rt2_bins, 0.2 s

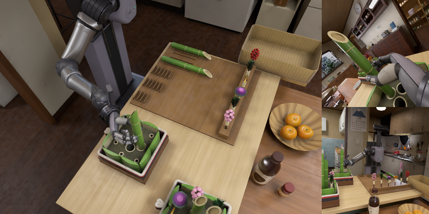R 474 -552 172, 99 15 0, 15 -99 0, 22, tips 13 21 105, 20 56 106, 5 56 105, -8 36 47. Base. Camera 733 -823 851, -29 48 -83, 89 46 -4

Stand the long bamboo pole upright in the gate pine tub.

0 128 128 128 128 128 128 174 128 125 128 128 132 128 128 131 128 128 128 128 128 128 128
